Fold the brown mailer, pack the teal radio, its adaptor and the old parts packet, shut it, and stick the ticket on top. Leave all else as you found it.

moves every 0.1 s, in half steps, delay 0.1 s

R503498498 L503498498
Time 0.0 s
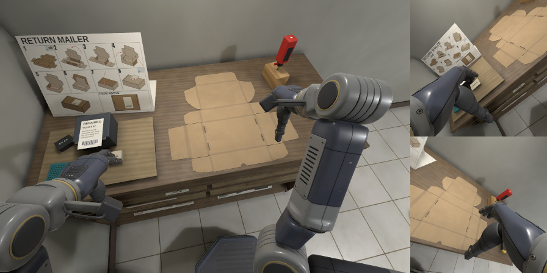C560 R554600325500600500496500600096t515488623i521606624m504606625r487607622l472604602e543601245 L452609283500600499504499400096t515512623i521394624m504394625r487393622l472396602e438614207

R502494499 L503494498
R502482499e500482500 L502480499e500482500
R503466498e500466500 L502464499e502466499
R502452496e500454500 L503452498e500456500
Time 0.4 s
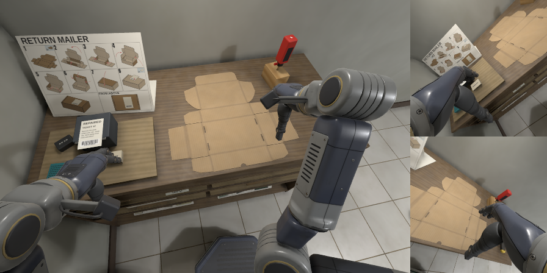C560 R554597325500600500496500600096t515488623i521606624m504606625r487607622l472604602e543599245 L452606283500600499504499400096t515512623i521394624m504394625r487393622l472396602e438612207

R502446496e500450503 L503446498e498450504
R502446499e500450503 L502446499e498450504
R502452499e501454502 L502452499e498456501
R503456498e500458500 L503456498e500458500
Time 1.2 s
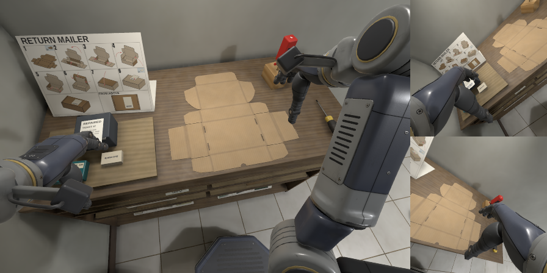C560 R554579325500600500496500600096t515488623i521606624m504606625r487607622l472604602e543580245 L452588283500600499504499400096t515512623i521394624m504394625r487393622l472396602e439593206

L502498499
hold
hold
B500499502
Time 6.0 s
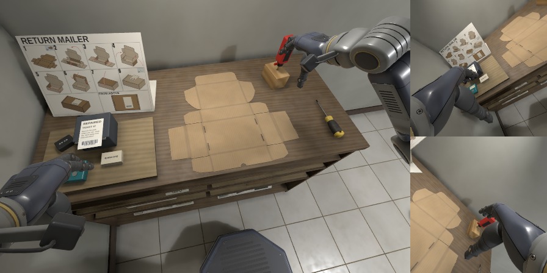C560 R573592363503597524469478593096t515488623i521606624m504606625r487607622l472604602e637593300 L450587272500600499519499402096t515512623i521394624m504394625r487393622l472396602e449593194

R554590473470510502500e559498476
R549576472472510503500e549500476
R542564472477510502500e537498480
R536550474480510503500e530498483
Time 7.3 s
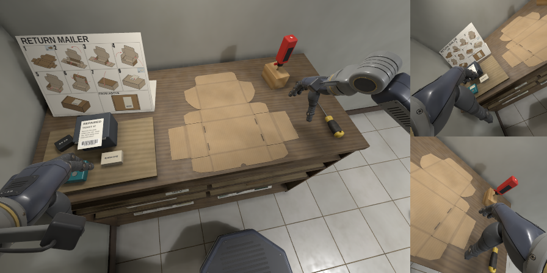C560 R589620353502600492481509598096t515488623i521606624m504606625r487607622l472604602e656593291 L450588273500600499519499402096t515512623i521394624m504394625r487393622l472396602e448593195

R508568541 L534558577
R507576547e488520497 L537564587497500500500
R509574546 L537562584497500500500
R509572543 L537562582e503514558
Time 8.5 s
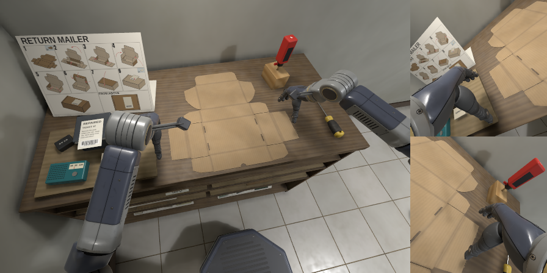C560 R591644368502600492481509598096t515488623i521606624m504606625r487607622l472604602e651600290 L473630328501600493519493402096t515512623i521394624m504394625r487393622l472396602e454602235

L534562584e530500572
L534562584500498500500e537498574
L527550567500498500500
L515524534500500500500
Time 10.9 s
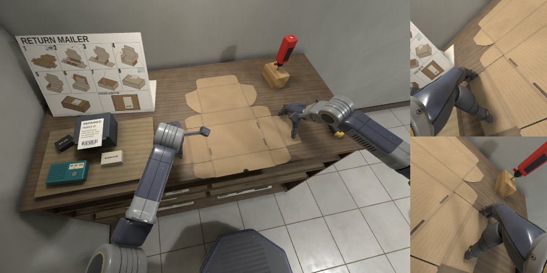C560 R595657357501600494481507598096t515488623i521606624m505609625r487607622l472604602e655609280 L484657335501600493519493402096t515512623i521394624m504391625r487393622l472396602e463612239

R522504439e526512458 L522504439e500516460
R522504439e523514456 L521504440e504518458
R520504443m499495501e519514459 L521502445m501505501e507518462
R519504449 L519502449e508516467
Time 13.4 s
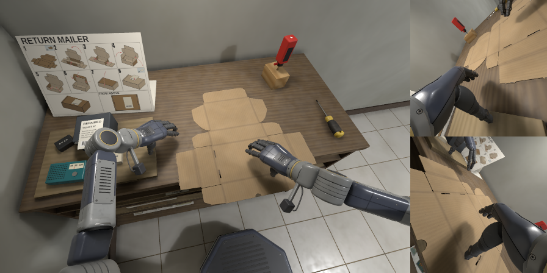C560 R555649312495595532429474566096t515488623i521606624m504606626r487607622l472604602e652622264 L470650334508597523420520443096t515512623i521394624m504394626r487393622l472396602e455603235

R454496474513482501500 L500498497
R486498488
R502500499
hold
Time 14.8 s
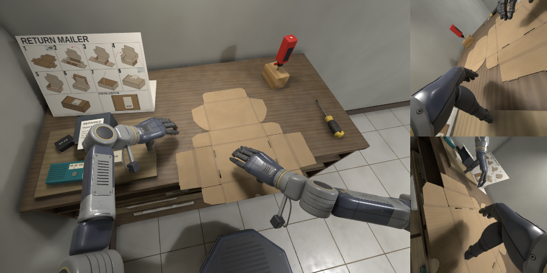C560 R544648307490591540421468553096t515488623i521606624m504606626r487607622l472604602e647624265 L469650335509597524418521447096t515509624i521393624m504397626r488396622l472398603e455603237

Lt499465503i503494497m499514501r497515502l496513506
Lt500467500i502494497m499515499r496515501l497514505
Lt503464494m501515498r498515500l498514504
Lt505465489m501514498r500515499l499514503
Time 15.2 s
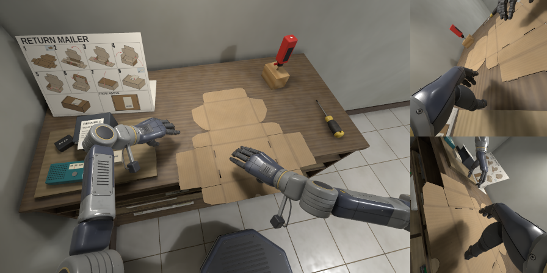C560 R544648307490591540421468553096t515488623i521606624m504606626r487607622l472604602e647624265 L469650335509597524418521447049t514468624i524390622m503419626r484417624l467416611e455603237

Lt506468485i501494497m501514497r502514498l501514502
Lt507471481m501514496r502514497l503513501
Lt506475478i500494497m501513495r502514496l504512500
Lt506479477i500494497m500513494r502513496l505512499
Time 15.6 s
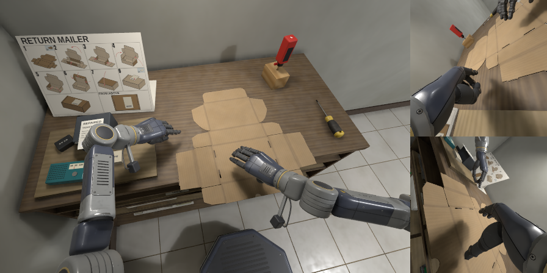C560 R544648307490591540421468553096t515488623i521606624m504606626r487607622l472604602e647624265 L469650335509597524418521447007t522433606i524387621m505435622r486433621l469432613e455603237

Li500494497m500512494r502513495l505512498
Lt502494492i501494497m500512493r502512494l505512497
R503500498 L502500499i501494496m500511492r502512493l504512497
R503508498 L502510503504504502500t500500499i501494496m500510491r501511493l504511496
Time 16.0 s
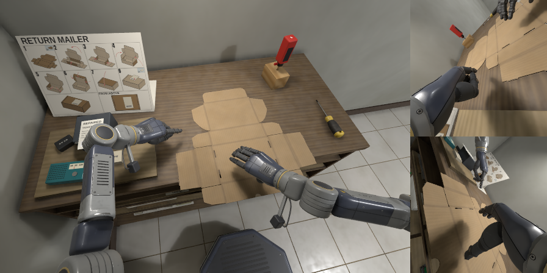C560 R544648307490591540421468553096t515488623i521606624m504606626r487607622l472604602e647624265 L469650335509597524418521447000t527416588i524380617m504452612r489452613l477449610e455603237

R502518499 L504520505506508505500t504501499i500494496m501510491r501511492l503511496
R502524499 L505526506508508507500m501509490r502510491l505505497
R502524499 L505526506508508507500t505501500i500494496m500508490r502509491l506503497
R503524500 L505526506508508507500t505501500i501495496m500507490r501509490l506502498
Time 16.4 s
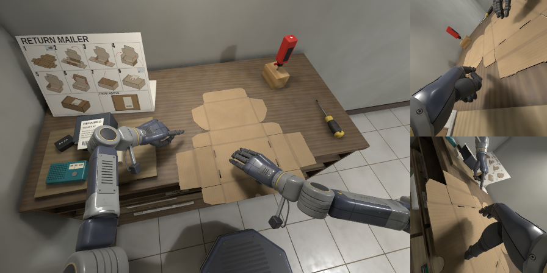C560 R544652307490591540421468553096t515488623i521606624m504606626r487607622l472604602e648625264 L470654337507596528414520452000t531417587i524376615m506463601r490464603l475457608e457604238

R503522500 L505526506508508507500t505501499i501495496m500506490r501508490l507504497
R502524499 L503526508509508506500t504500500i501495496m500506490r501507490l506505496
R502522499 L507524510509508506500t497500501m500504491r501506490l504503497
R502514499 L527514513t494499501i500495496m500502493r500504492l504503497
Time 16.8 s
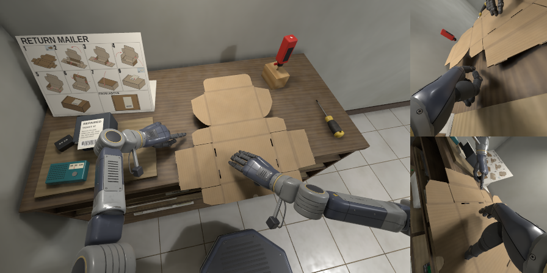C560 R544658307490591540421468553096t514488623i521606624m504606626r487607622l472604602e648625262 L470661340504594534410519460000t536417587i525372612m505472586r492475589l478462604e460607241

L545504517t494499501i500495496m500500495r500502493l504503497
L554500520t495499500i500495496m500499496r500500495l504502497e508500514
L554502520i501495496m500498496r500499496l503500498
Rt502500500m501500499 L554500520t497500500i501495496m500498496r500499496l503500498
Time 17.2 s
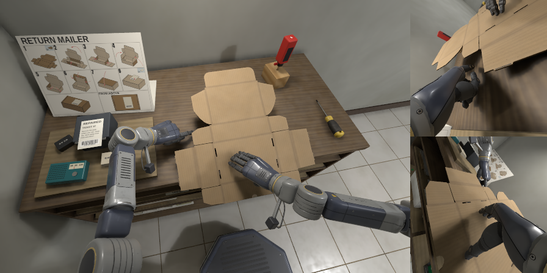C560 R544658307490591540421468553096t514488623i521606624m504607626r487607622l472604602e648625262 L479662343504594534410518460000t529416588i525367608m506472580r492477582l481466600e462608243

L554500520i501495495m500498496r500499496l503500497
L553500518i500495495m500498496r500499496l503501497
R502502499498500501500 L550500518i500495495m500498496r500498496l503501497
R501500504489500498500t502500500 L534500510i500495495m500498496r500498496l504501497
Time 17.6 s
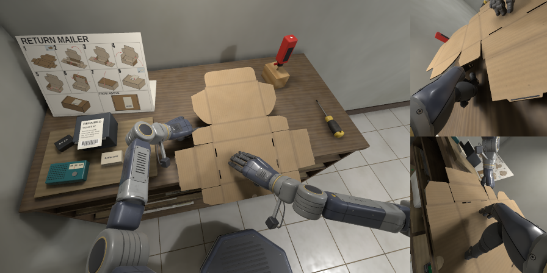C560 R544659307490591539421468553096t515487623i521606624m504607625r487607622l472604602e648625262 L490662348504594534410518460000t527416588i526363604m506469575r492476576l482467597e465609246

R501498512476500495500m500499501 Li501496495m500498496r500498496l503501497
R501498514471500494500e489476553 Li501496495m500498497r499498496l503501497
R499498516471500494500t499504501m499500501e489472555 Li501496495m500497497r499498497l503501497
R499500516471500491500e481472556 Lm500497497r499498497l503501497
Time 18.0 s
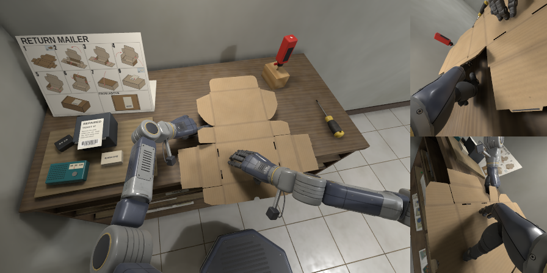C560 R544658309493598521420482557096t517485622i521606624m505606625r487607622l472604602e646621272 L493663349504594534410518460000t527416588i527359600m506465569r491472569l484469594e466609248

R499502516471502487500t498505501e475472558 Li501496495m500497497r500498497l503500497
R498504514469502485500m499501501 Li500496495m500497497r500497497l503500497
R498506514469502485500t499500500 L502494499500500497500m500497497r500497497l503500497
R499510508479500488500t500498500m498502501 L505490494502500486500i498496495r499497497l503501496e501502494
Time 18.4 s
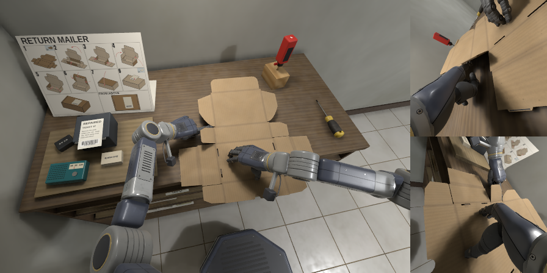C560 R543657311501600501420500560096t515490623i521606624m505604625r487607622l472604602e641615283 L493663349504594534410518460000t527416588i528359600m505461565r491469565l485470590e466609248

Rt500498500 L509486489504502475500i496496495r499497497e503510490
Rm498504501 L508486484498504470500i495496494m500499499r499497497l502500496e507508500
R506514498m499505501 L510486483490508470500i495496495r500497498e509498516
Rm499506501 L510486480486514473500r500497498l502500496
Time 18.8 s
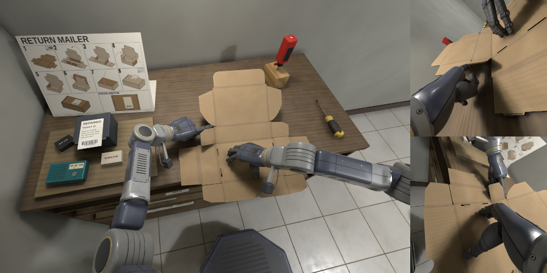C560 R543656311502600499419502559096t515488623i521606624m504604625r487607622l472604602e640614284 L496661346522592531414533462000t527416588i523362603m505460564r490465560l486470586e467610248

L509482479483518480500i501496495r500498498l502501496
Rm499506501 L509478476485522486500i505496495l502501496
Rm498507500 L509476471487526489500i510496495l502501496
L510480463489524495500i511496495l501500496
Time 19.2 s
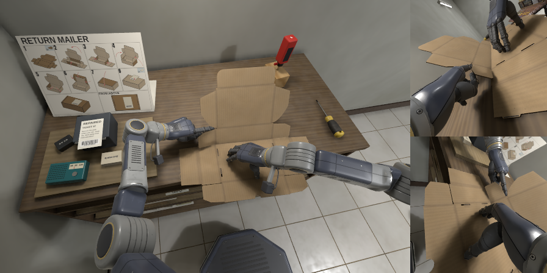C560 R543657311502600499419502559096t515488623i521606624m504604626r487607622l472604602e640614284 L497658341534592518413538469000t527416588i522365606m505459564r490463558l487471583e468607253

Rm498508499 L511482457493522500500i511496495l501500496
L513488451495518504500i511496495l501500496
Rm498509499 L514494455496512505500i510496495l501500496
L505502496500500503500i507496495l501500496
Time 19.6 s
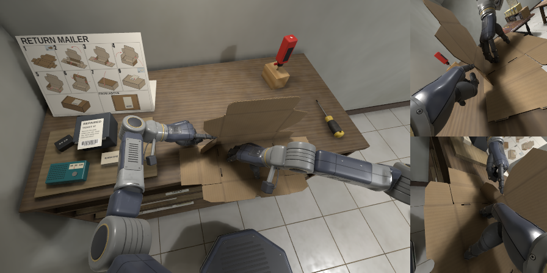C560 R543656311502600499419502559096t515488623i521606624m504604625r487607622l472604602e640614284 L499654333536593509410537478000t527416588i526367608m505459564r490462557l486471580e466605252

L495512541503488500500l501500495e512486531
Rm499508499 L488520558510484507500i509496495
L482524553516482518500i502495495l501500495
L473522534515482524500i496495495l501500495
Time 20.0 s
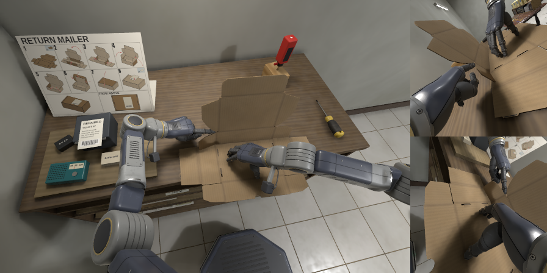C560 R543657311502600498420502559096t515488623i521606624m504608625r487607622l472604602e640614283 L496657343530594518411534470000t527416588i532364606m505459564r490462557l484472577e467604255

Rm499505500 L461518521511482529500i491495495l501500495
Rm499504500 L444508504505484531500i490495494l501500495
L430498489500484530500i497495495l500500496e466486470
Rm499503500 L425492476493480528500i503496495l500499496e460480465
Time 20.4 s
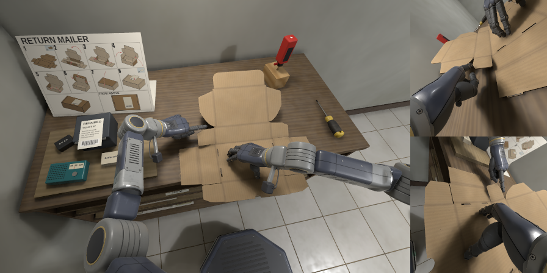C560 R543657311502600498420503559096t515488623i521606624m504609625r487607622l472604602e640614283 L486659345510596524410519461000t527416588i522361603m505459564r490463558l483472571e464604251

L426490463487478522500i505496495l500499496e460480460
L431490449485474516500i503496495l501499496e463484453
Rm499502501 L440490445484474512500l501499496
L466494463489484505500i501496495l500498497
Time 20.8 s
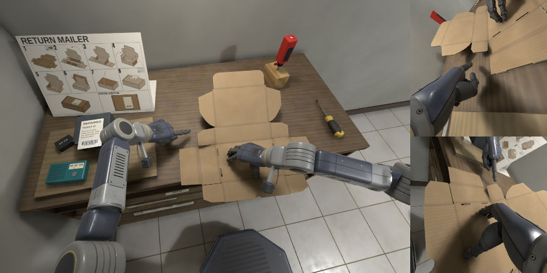C560 R543657311502600498420503559096t515488623i521606624m504608625r487607622l472604602e640614284 L469657336491599515417501445000t527416588i526359600m505459564r490463558l482471566e456600242

Li501496495l500498497
Li501496494l500498497
Rm500502500 L501500502l500498497
Rm500502500 L504502502l500498497
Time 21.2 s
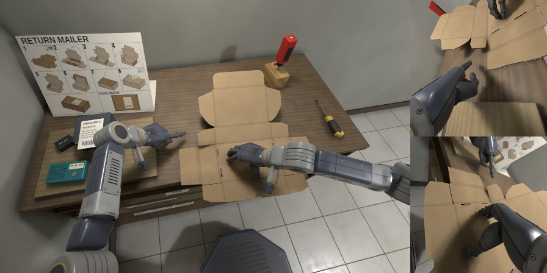C560 R543657311502600498420502559096t515488623i521606624m504608625r487607622l472604602e640614284 L466657332490599511419498441000t527416588i527356597m505459564r490463558l481468562e454600238

Rm499501500 L523518511500508500500i500497496l500498497
L541534519500516500500l500498497
L553524515500512500500l500498497
L555504504500504497500i500499498l500498497
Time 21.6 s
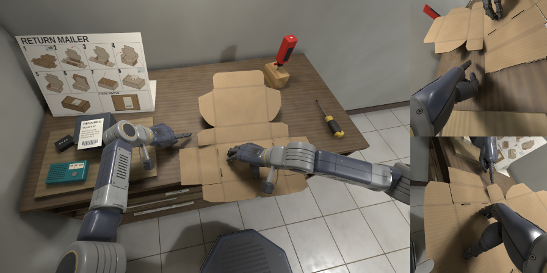C560 R543657311502600498420503559096t515488623i521606624m504607625r487607622l472604602e640614284 L474662336491599512415498447000t527416588i527354595m505459564r490463558l480466558e457601242

L546490489500500490500l500498498e499506491
Rm499501501 L533482478499500486500l500498498
Rm499500502 L528478474497502482500l500498498
L533478474496506481500i501496494
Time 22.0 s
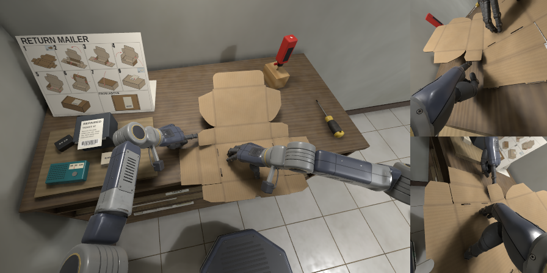C560 R543657311502600498420503559096t515488623i521606624m504607625r487607622l472604602e640614284 L483658332500599511415506448000t527416588i526357597m505459564r490463558l479463555e456603239

Rm500500501 L540480473494508482500i502496494l500499499
Rm500500501 L546482474495508486500
L552486479496506491500i504496494
Rm500500501 L557490483
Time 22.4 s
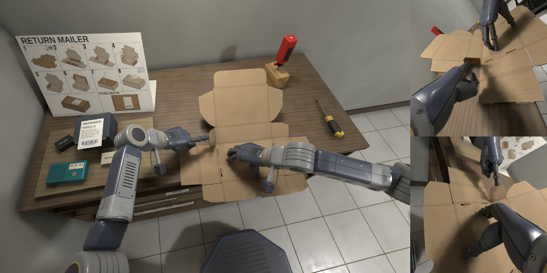C560 R543657311502600499420502559096t515488623i521606624m504607625r487607622l472604602e640614284 L492655327511599507414513452000t527416588i527355596m505459564r490463558l479462554e457605237

L561500492e505506504
L560510501i502496494e508504511
Rm500499501 L553520511i500496494
L546526516i498496494
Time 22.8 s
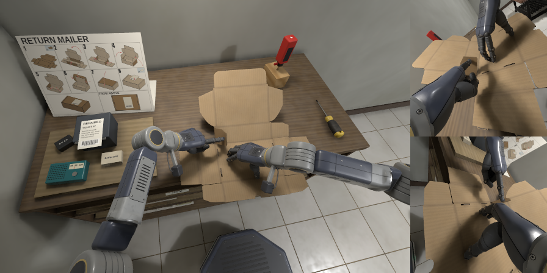C560 R543657311502600499420502559096t515488623i521606624m504607625r487607622l472604602e640614284 L505657327511599507413513452000t527416588i529352592m505459564r490463558l479462554e459607238

L535532521i496496494
Rm499499501 L527534523500500500500i496497494
L516522515i497499497
L502502503i500501501
